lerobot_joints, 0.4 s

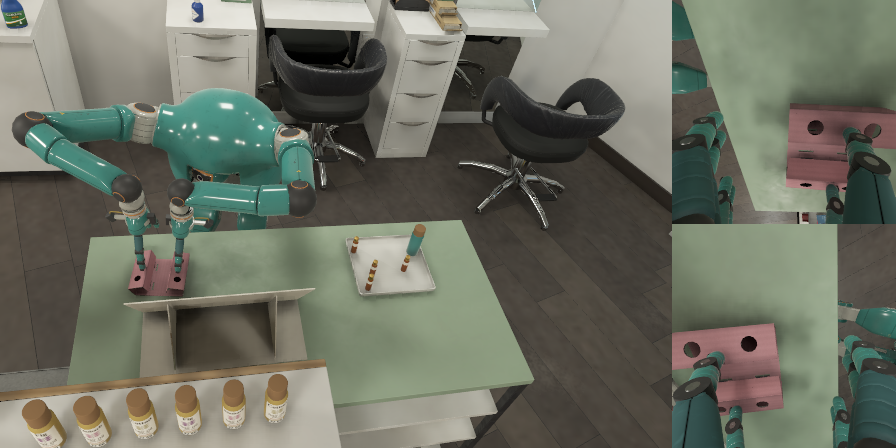R joints 135 70 -94 118 -66 77 66, 425 -126 59, -8 6 -100, -99 -12 7, 126, tips 0 -75 145, 12 74 147, -12 74 147. L joints 131 44 -81 107 -72 80 98, 413 -29 57, -5 -9 -100, 99 12 -6, 126, tips 0 75 146, 12 -74 147, -12 -74 147. Torso joints 355. Base. Camera 1370 344 1265, -69 4 -73, -9 99 13
{"right_j1.pos": 135.5, "right_j2.pos": 70.0, "right_j3.pos": -93.7, "right_j4.pos": 118.5, "right_j5.pos": -66.3, "right_j6.pos": 77.1, "right_j7.pos": 65.7, "right_grip.pos": 100, "right_thumb_x.pos": 0.0, "right_thumb_y.pos": -75.4, "right_thumb_z.pos": 145.2, "right_index_x.pos": 11.5, "right_index_y.pos": 73.6, "right_index_z.pos": 146.9, "right_middle_x.pos": -11.5, "right_middle_y.pos": 74.3, "right_middle_z.pos": 146.8, "left_j1.pos": 130.7, "left_j2.pos": 44.2, "left_j3.pos": -81.4, "left_j4.pos": 107.2, "left_j5.pos": -72.1, "left_j6.pos": 79.9, "left_j7.pos": 97.6, "left_grip.pos": 100, "left_thumb_x.pos": 0.0, "left_thumb_y.pos": 75.2, "left_thumb_z.pos": 145.8, "left_index_x.pos": 11.5, "left_index_y.pos": -73.9, "left_index_z.pos": 146.8, "left_middle_x.pos": -11.5, "left_middle_y.pos": -73.9, "left_middle_z.pos": 147.0, "t1.pos": 355.3, "forward.pos": 0.0, "left.pos": 0.0, "turn_left.pos": 0.0}

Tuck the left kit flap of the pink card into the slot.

{"right_j1.pos": 135.4, "right_j2.pos": 70.0, "right_j3.pos": -93.7, "right_j4.pos": 118.4, "right_j5.pos": -66.2, "right_j6.pos": 77.2, "right_j7.pos": 65.6, "right_grip.pos": 100, "right_thumb_x.pos": 0.0, "right_thumb_y.pos": -74.5, "right_thumb_z.pos": 146.1, "right_index_x.pos": 11.5, "right_index_y.pos": 72.9, "right_index_z.pos": 146.9, "right_middle_x.pos": -11.5, "right_middle_y.pos": 74.2, "right_middle_z.pos": 146.8, "left_j1.pos": 130.6, "left_j2.pos": 44.2, "left_j3.pos": -81.4, "left_j4.pos": 107.1, "left_j5.pos": -72.0, "left_j6.pos": 79.9, "left_j7.pos": 97.4, "left_grip.pos": 100, "left_thumb_x.pos": 0.0, "left_thumb_y.pos": 74.4, "left_thumb_z.pos": 146.0, "left_index_x.pos": 11.5, "left_index_y.pos": -73.7, "left_index_z.pos": 146.9, "left_middle_x.pos": -11.5, "left_middle_y.pos": -74.0, "left_middle_z.pos": 147.1, "t1.pos": 355.2, "forward.pos": -0.1, "left.pos": 0.1, "turn_left.pos": 0.0}
